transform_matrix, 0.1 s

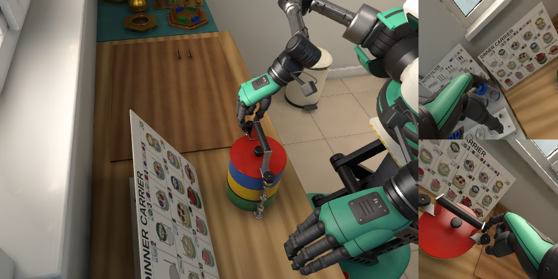R 506 -59 188, 0 2 -100, 100 -1 0, 11, tips 0 28 125, 30 65 126, 6 44 71, -10 40 63, -22 41 57. L 505 334 315, 0 0 -100, -100 0 0, 96, tips 15 12 123, 21 -106 124, 4 -106 125, -13 -107 122, -28 -104 102. Base. Camera 738 527 802, -14 -66 -74, -98 18 2
right matrix: 0.011 1.000 -0.003 0.506 1.000 -0.011 0.016 -0.059 0.016 -0.004 -1.000 0.188; gripper: 0.011; thumb: 0.000 0.028 0.125; index: 0.030 0.065 0.126; middle: 0.006 0.044 0.071; ring: -0.010 0.040 0.063; little: -0.022 0.041 0.057
left matrix: 0.000 -1.000 -0.001 0.505 -1.000 0.000 0.000 0.334 0.000 0.001 -1.000 0.315; gripper: 0.096; thumb: 0.015 0.012 0.123; index: 0.021 -0.106 0.124; middle: 0.004 -0.106 0.125; ring: -0.013 -0.107 0.122; little: -0.028 -0.104 0.102
base: 0.000 0.000 0.000

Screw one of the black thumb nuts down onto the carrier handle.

right matrix: 0.011 1.000 -0.003 0.506 1.000 -0.011 0.016 -0.058 0.016 -0.004 -1.000 0.188; gripper: 0.000; thumb: 0.003 0.039 0.124; index: 0.029 0.056 0.124; middle: 0.006 0.044 0.070; little: -0.021 0.041 0.056
left matrix: 0.000 -1.000 0.000 0.505 -1.000 0.000 0.000 0.334 0.000 0.000 -1.000 0.315
